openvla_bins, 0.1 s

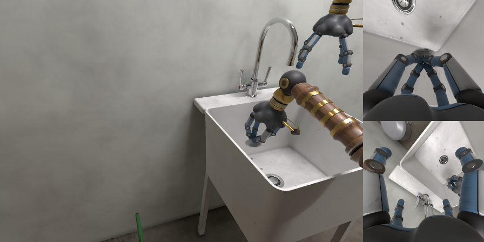R 568 -239 924, -1 86 51, -95 15 -28, 195, tips 0 -110 179, 109 0 179, 0 109 179, -109 0 179. L 307 66 950, -22 69 69, -13 69 -72, 8, tips 0 15 178, 15 -2 179, -1 -13 177, -13 0 178. Camera 762, 1 -86 -51

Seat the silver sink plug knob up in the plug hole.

128 128 128 128 128 128 255 128 128 128 128 128 128 128 128 128 128 128 128 139 144 133 127 116 121 0 128 128 128 129 130 129 128 128 128 128 127 127
